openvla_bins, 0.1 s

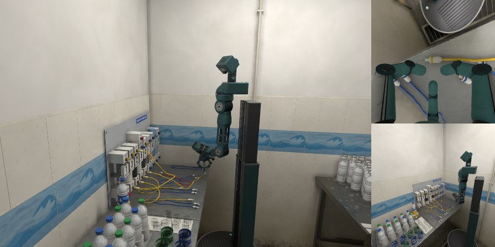R 166 403 2053, 4 96 28, -91 16 -39, 31, tips 0 -24 137, 21 12 136, -20 12 136. Base. Camera 849, 1 -98 -20

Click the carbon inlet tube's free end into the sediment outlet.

128 129 128 128 128 128 53 128 128 128 128 128 128 128 128 128 128 128 128
